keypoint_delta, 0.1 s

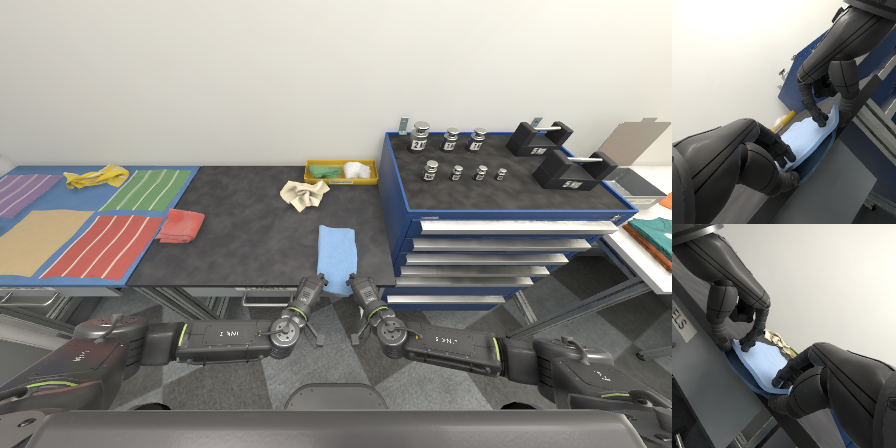R 47 636 288, -22 82 53, -31 -58 76, 9, tips 13 27 105, 20 48 106, 6 49 106, -8 34 55, -17 33 50. L -42 637 288, 21 82 53, -30 57 -76, 11, tips 13 -26 105, 21 -48 106, 5 -50 106, -8 -34 56, -18 -33 50. Base. Head 0 50. Camera 1448, 0 77 64, 100 0 0

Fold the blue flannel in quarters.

R500501501497494506503505492t500505500i499492499m500493499r500501500l500500500 L500500501503494507497506491t500495500i499507499m500506500r499500500l501500500 B500500500 E501500
